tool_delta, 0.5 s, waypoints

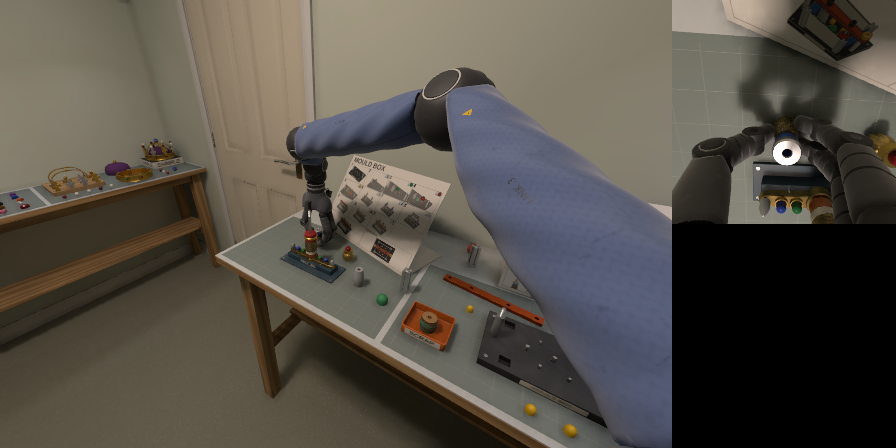R -65 483 798, 0 100 -1, 82 0 -58, 23, tips 0 -23 177, 15 22 179, -15 23 178. Base. Head 2 28. Camera 1364, 0 47 88, 100 0 0

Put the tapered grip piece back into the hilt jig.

R499500473500500500484t500512496i500491497m500492497 B500500500
